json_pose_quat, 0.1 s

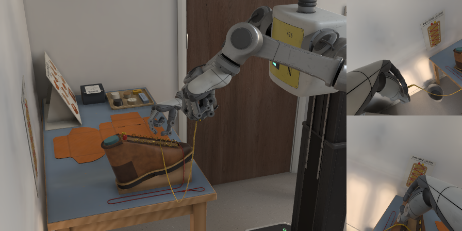R 618 43 227, 38 36 -85, 91 1 41, 4, tips 17 36 122, 19 66 124, 7 47 80, -11 43 71. L 599 429 453, -6 -11 -99, -100 -3 6, 0, tips 19 -45 123, 20 -58 125, 7 -48 68, -11 -46 60. Base. Camera 940 1406 935, -24 -88 -41, -96 27 -2
{"right": {"position": [0.618, 0.043, 0.227], "rotation": [0.022, 0.651, 0.709, 0.272], "gripper": 0.004, "thumb": [0.017, 0.036, 0.122], "index": [0.019, 0.066, 0.124], "middle": [0.007, 0.047, 0.080], "ring": [-0.011, 0.043, 0.071]}, "left": {"position": [0.599, 0.429, 0.453], "rotation": [0.060, 0.718, -0.693, 0.016], "gripper": 0.000, "thumb": [0.019, -0.045, 0.123], "index": [0.020, -0.058, 0.125], "middle": [0.007, -0.048, 0.068], "ring": [-0.011, -0.046, 0.060]}, "base": [0.000, 0.000, 0.000]}

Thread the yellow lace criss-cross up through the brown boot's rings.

{"right": {"position": [0.619, 0.046, 0.227], "rotation": [0.024, 0.649, 0.708, 0.276], "thumb": [0.017, 0.035, 0.122]}, "left": {"position": [0.604, 0.383, 0.423], "rotation": [0.072, 0.718, -0.692, 0.022], "thumb": [0.020, -0.056, 0.118], "index": [0.021, -0.049, 0.120]}}
